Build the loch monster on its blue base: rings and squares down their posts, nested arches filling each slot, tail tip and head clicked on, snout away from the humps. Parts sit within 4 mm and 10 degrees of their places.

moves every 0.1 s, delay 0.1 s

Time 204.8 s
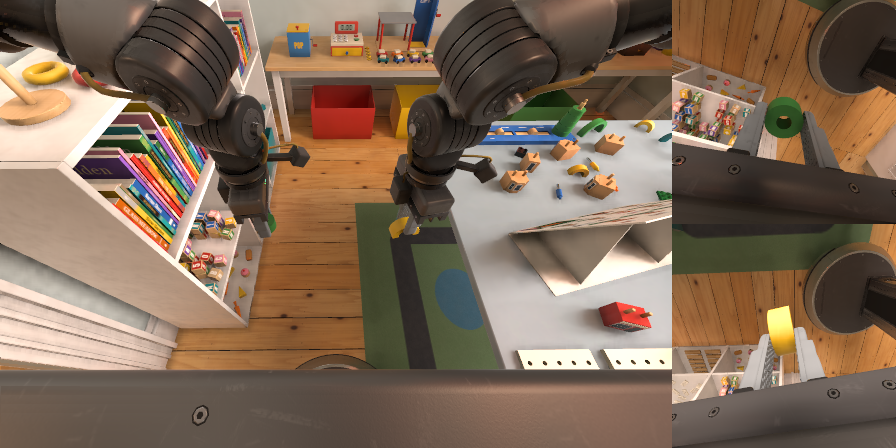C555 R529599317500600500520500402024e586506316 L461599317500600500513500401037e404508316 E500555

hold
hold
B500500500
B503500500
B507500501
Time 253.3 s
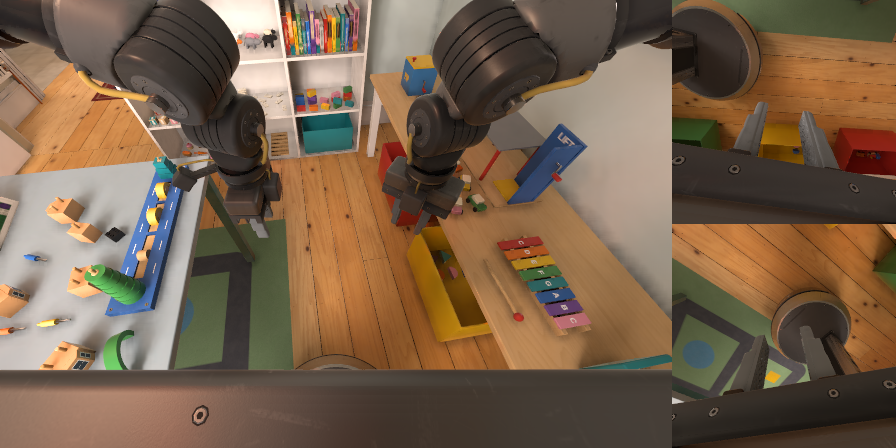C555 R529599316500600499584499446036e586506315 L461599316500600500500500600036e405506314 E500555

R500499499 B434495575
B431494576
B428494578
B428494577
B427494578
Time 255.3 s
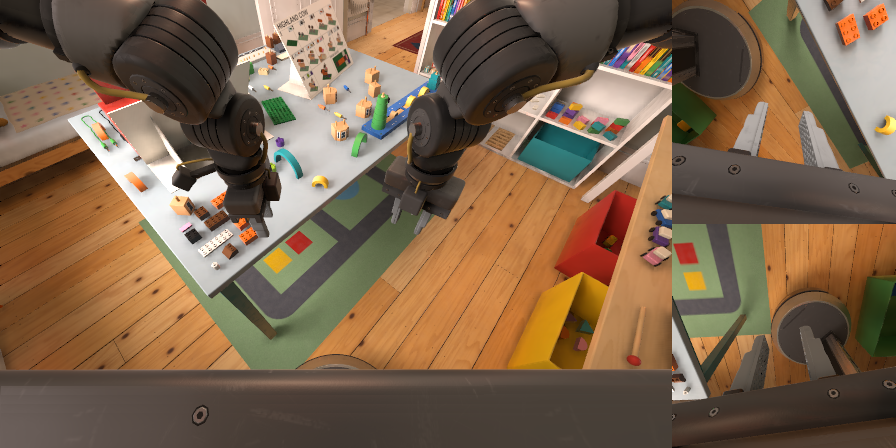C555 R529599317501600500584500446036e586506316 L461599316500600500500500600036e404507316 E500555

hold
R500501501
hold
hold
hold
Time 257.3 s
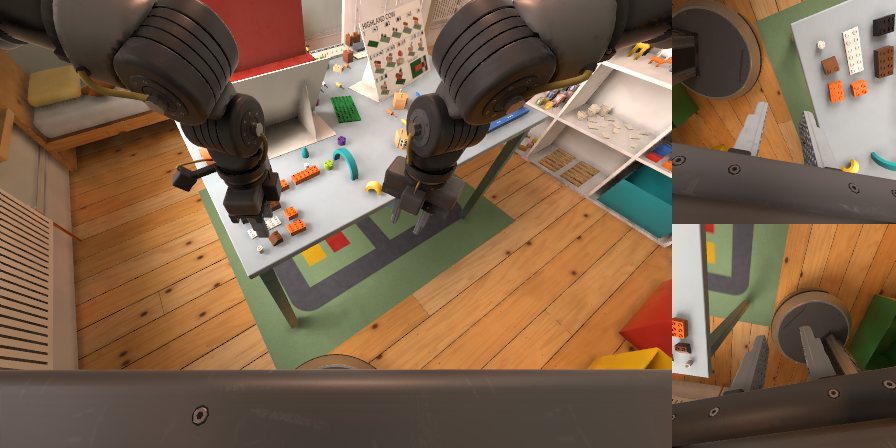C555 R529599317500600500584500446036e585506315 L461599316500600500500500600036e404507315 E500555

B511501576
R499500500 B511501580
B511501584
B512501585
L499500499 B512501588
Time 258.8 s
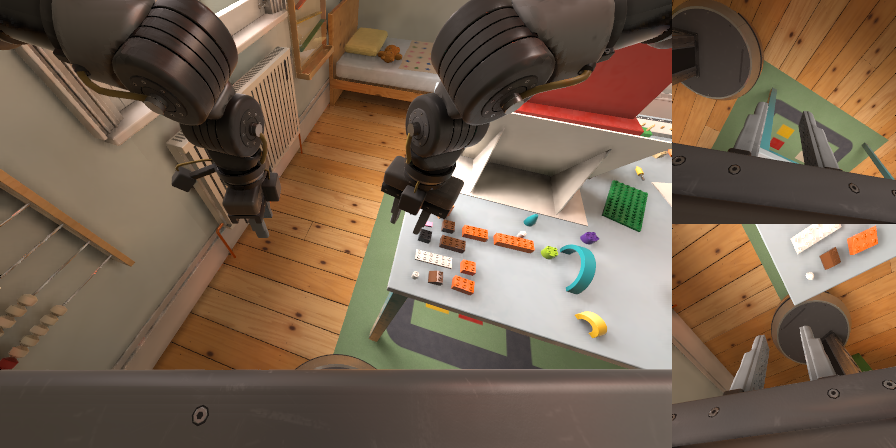C555 R529599317500600500584499446036e585506315 L461599316500600500500500600036e404507315 E500555

B511501576
B510501570
B510501566
L501499500 B509500562
B508500556
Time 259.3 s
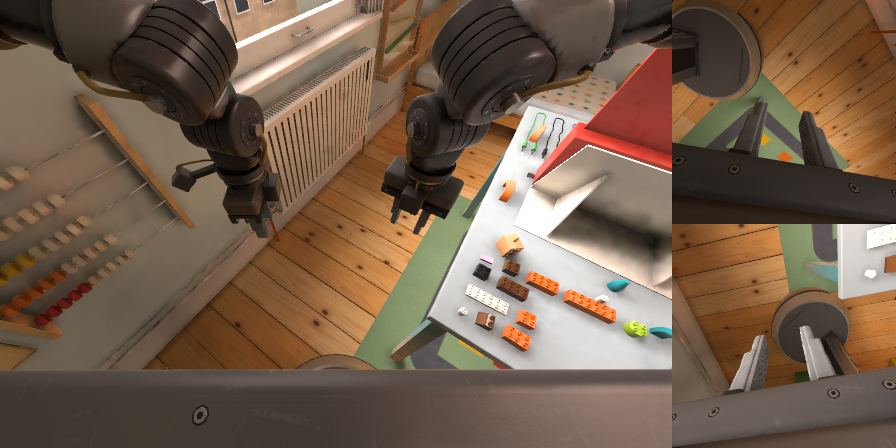C555 R529599317500600500584499446036e583506318 L461599316500600500500500600036e402507313 E500555

B507500550
R501499499 B506500544
B505500538
L501500500 B505500532
B504500526
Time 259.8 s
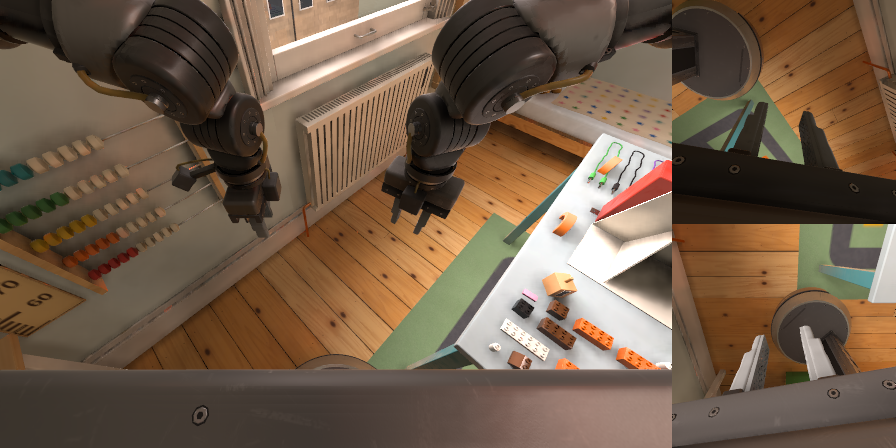C555 R529599317500600500584499446036e586506315 L461599316500600500500500600036e404507315 E500555

B503500520
B502500513
R501500499 L501500499
hold
hold
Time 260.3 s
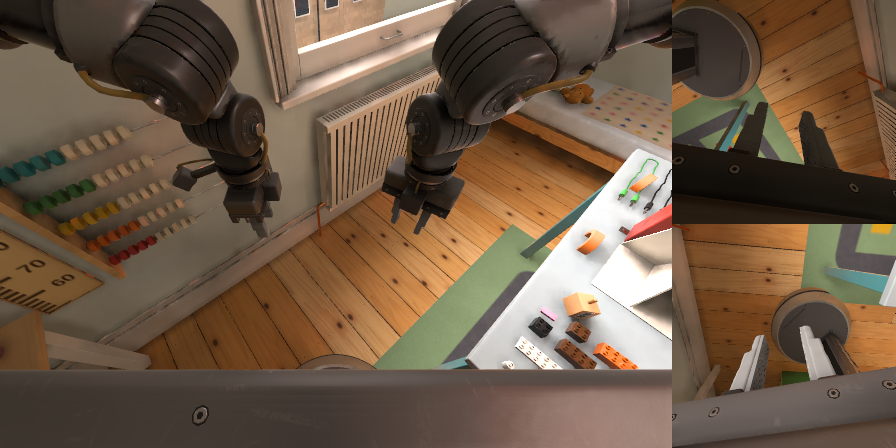C555 R529599317501600500584499446036e586506315 L461599316500600500500500600036e405507315 E500555

hold
hold
hold
R517503502500501499507
R535506505499502499500
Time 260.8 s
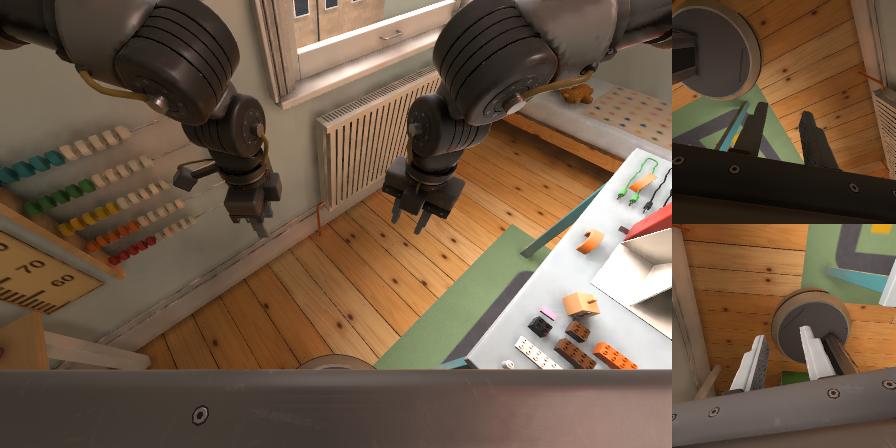C555 R529599317500600500584500446036e586506315 L462599316500600500500500600036e405507315 E500555

R552510508499502499500
R561512510498502498500
R564512510498503497500e548511479
R564511510498503497500e542502474
R563511510499503497500e538501473
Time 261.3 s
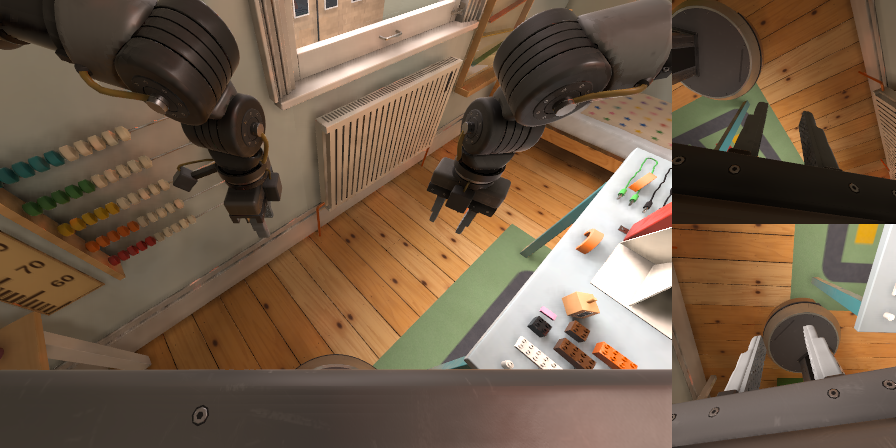C555 R550603320503600497582496443043e607512309 L461599316500600500500500600036e404507315 E500555

R563511510499503497500e536508475
R564512511499503497500e534513476
R565512510499503497500e532514476
R564512510499503497500e527514478
R564511510498503497500e523513480
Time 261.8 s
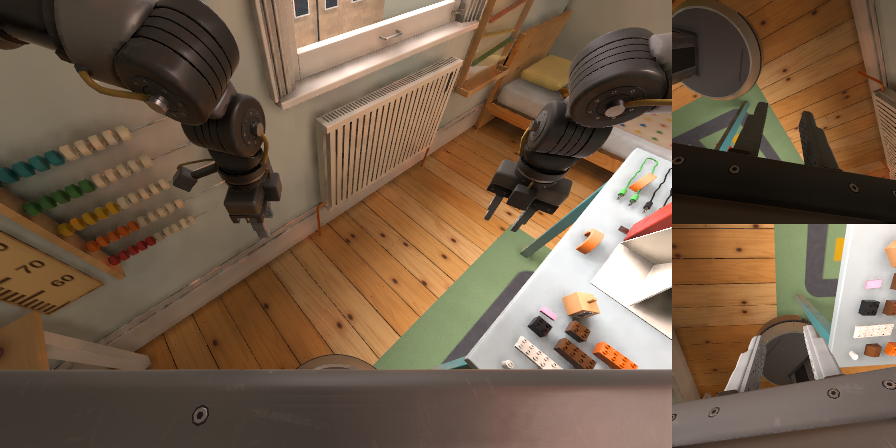C555 R587610326507600494579491439043e625517295 L461599316500600500500500600036e404507315 E500555

R563511510498503497500e518511483
R564511511499503497500
R564511511499503497500
R565512511499503497500
R564512511498503497500
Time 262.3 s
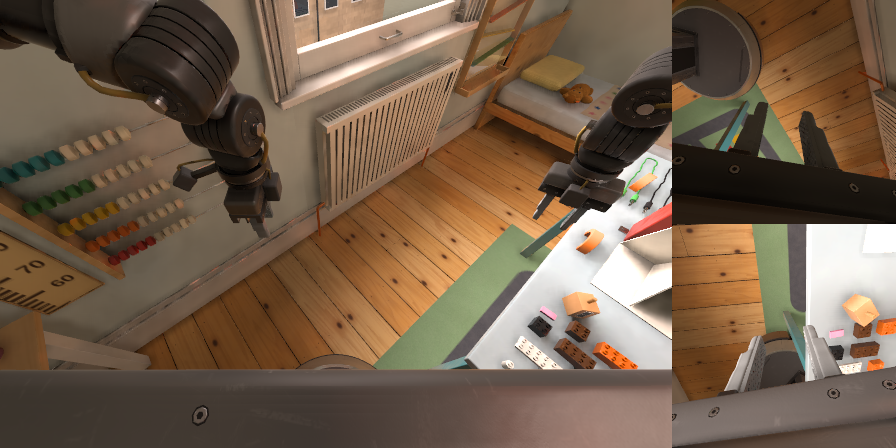C555 R619616331510599490575486435043e635523287 L461599316500600500500500600036e404507315 E500555

R563511511498502497500
R564511511499503497500
R563511512499503497500
R561511512499503497500e489522521
R557512511499502497500e484530527
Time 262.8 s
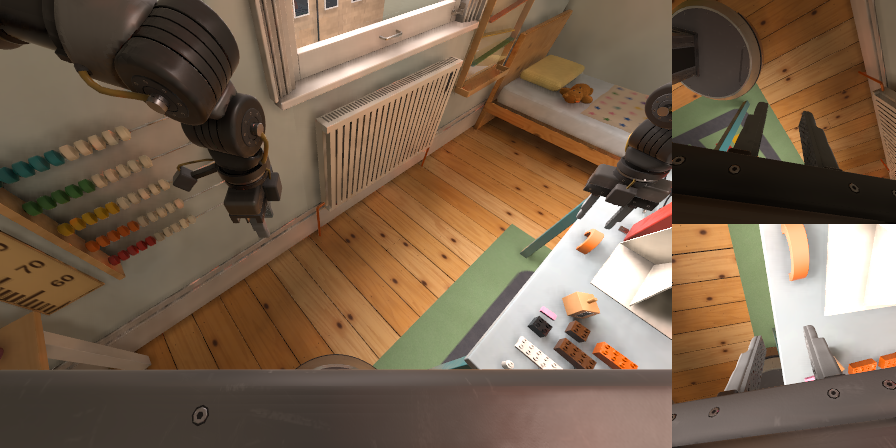C555 R652622336513598486571481432043e635530290 L461599316500600500500500600036e404507315 E500555

R546516509499502497500e482535528
R531521507e480537525
R516516505
hold
hold
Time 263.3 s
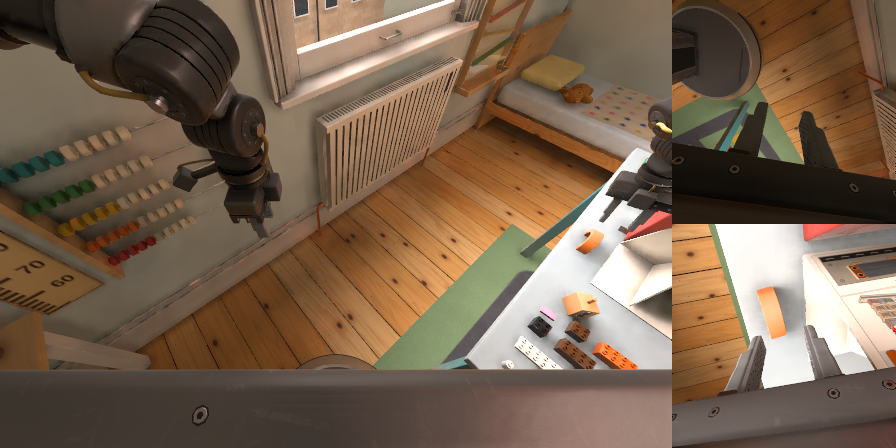C555 R672630339515597484568478430043e626546302 L461599316500600500500500600036e404507315 E500555

R499499501
R499500502
hold
hold
hold
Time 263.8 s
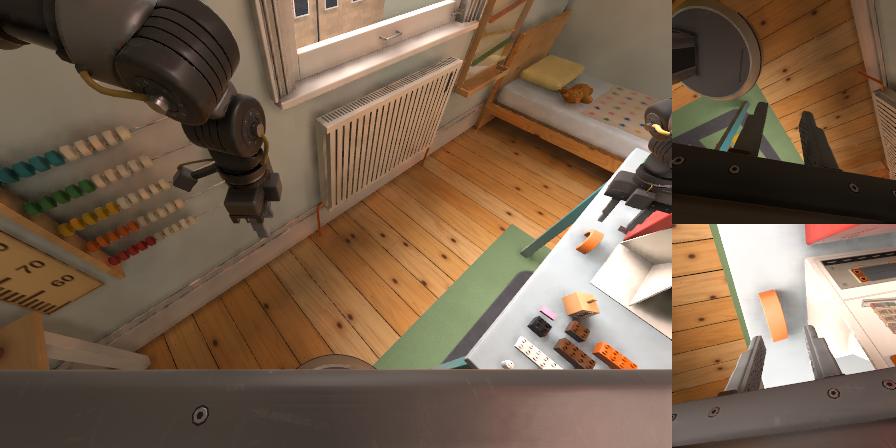C555 R673631340516598484568478431043e626547303 L461599316500600500500500600036e404507315 E500555

hold
R499499498
hold
hold
hold
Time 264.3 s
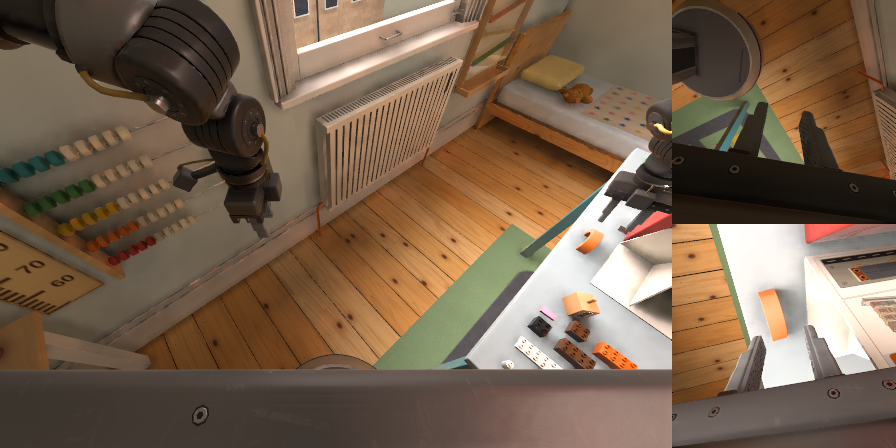C555 R672631339516598484568478430043e627546302 L461599316500600500500500600036e404507315 E500555

R500514499
R499529499499501500500
R500536498
R500531500
R500518500
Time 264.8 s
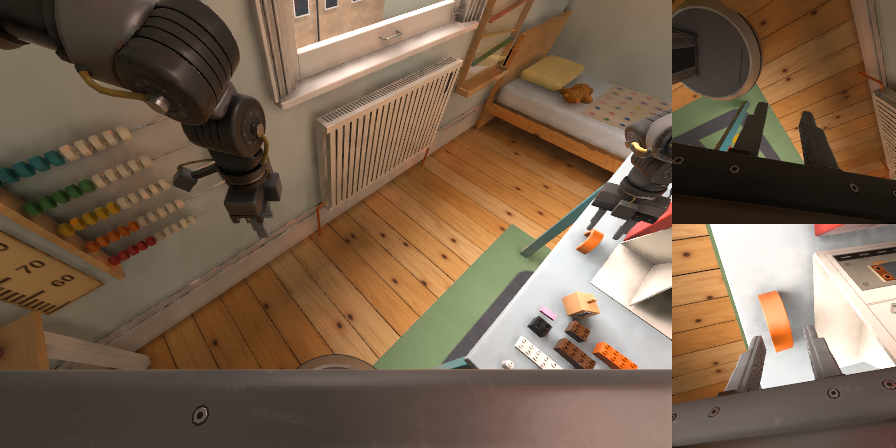C555 R672641339515597483568477430043e624553304 L461599316500600500500500600036e404507315 E500555

R499507500501500499500
R500500500
hold
hold
hold
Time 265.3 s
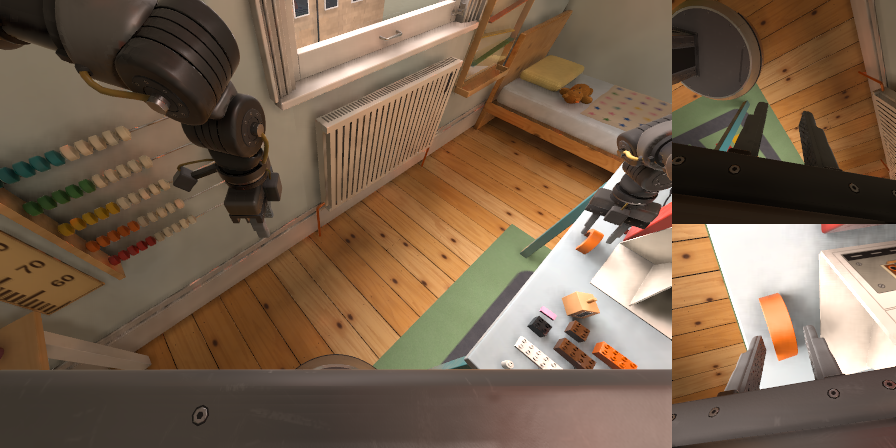C555 R672645339516597484568477430043e624557304 L461599316500600500500500600036e404507315 E500555

hold
R500499500
hold
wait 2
R500500500500500500460
R500500500500500500460
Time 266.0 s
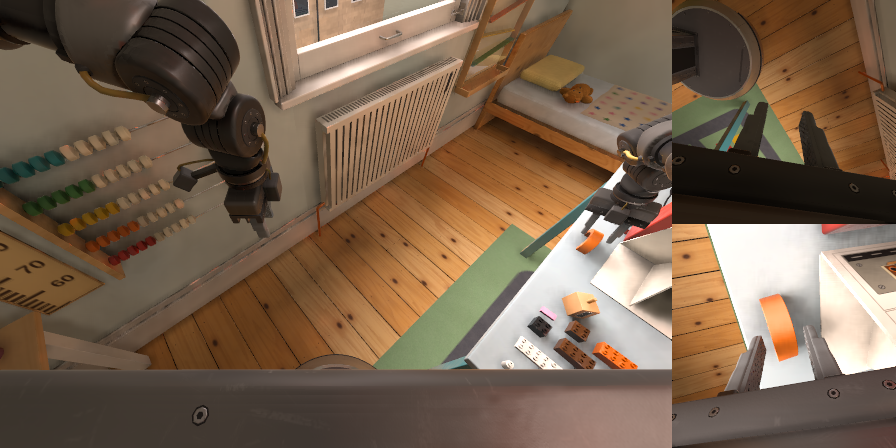C555 R672644339516597484568477430043e624557304 L461599316500600500500500600036e404507315 E500555

R500500500500500500460
R499500500500500500473
hold
hold
R500492500
